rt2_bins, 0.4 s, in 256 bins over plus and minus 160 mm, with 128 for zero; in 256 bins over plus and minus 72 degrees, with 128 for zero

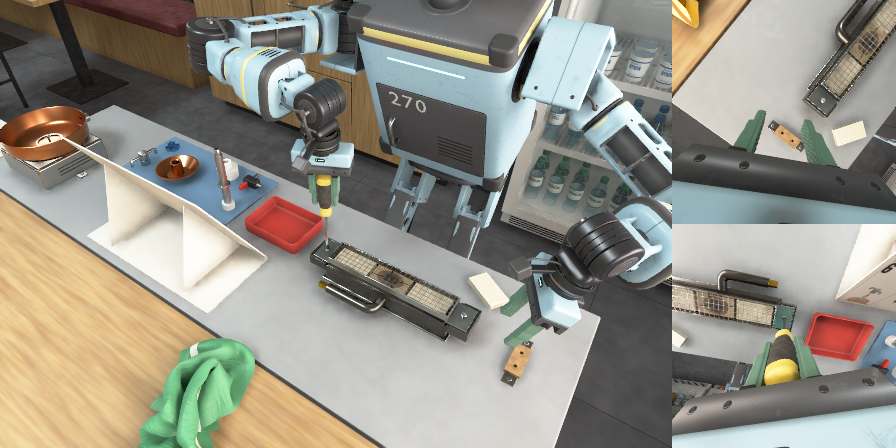R 405 -70 195, 0 2 -100, 41 -91 -2, 29. L 457 345 152, 16 -34 -93, -90 -44 1, 51. Base. Camera 1006 387 802, -60 -43 -67, -57 82 -1

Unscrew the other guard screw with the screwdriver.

0 129 129 133 127 128 76 254 128 128 128 128 128 128 138 128 128 128
